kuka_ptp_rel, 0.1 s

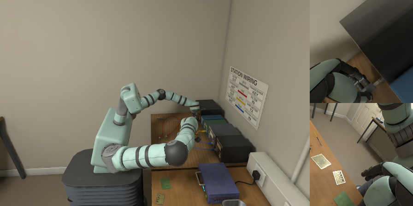R joints 127 56 -93 107 -97 138 5, 422 -157 169, 6 -16 -98, -94 -34 0, 81, tips 13 -10 103, 18 89 104, 3 90 105. L joints 111 66 -115 63 -126 85 -84, 685 487 46, 18 1 -98, 3 -100 -1, 9, tips 12 -28 105, 20 -49 106, 5 -50 104. Torso joints 105. Base. Camera 316 -837 822, 1 91 -42, 100 -3 -4

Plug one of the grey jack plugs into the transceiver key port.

L: GRIP(0.0)
